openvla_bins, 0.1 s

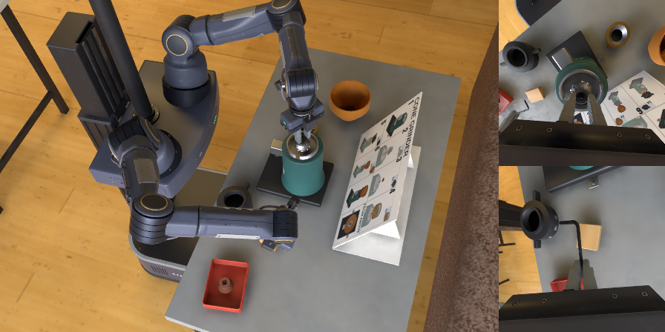R 51 201 1529, -14 26 96, 89 45 1, 4. L 149 -84 1544, 10 54 84, 84 -49 22, 20. Base. Camera 1503, -9 -54 -84

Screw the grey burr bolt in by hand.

129 124 123 131 135 116 0 128 128 128 128 124 122 47 128 128 128
